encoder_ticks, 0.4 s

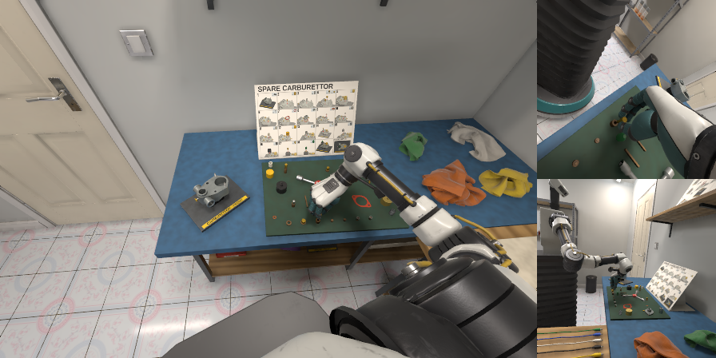R joints 1 52 99 91 -90 -81, 344 -364 63, 1 5 -100, 0 100 5, 5, tips 15 35 124, 24 55 126, 6 55 125, -10 41 61, -22 40 55. Torso joints 395. Base. Head -26 49. Camera 67 -40 694, 58 -28 -76, -43 -90 0
2060,2636,3174,3088,1026,1122,5,15,35,124,24,55,126,6,55,125,-10,41,61,-22,40,55,395,0,0,2048,1756,2603

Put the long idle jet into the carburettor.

2133,2673,3228,3129,1013,1265,0,16,40,123,23,53,125,6,54,125,-10,41,61,-21,40,55,395,0,0,2048,1757,2603
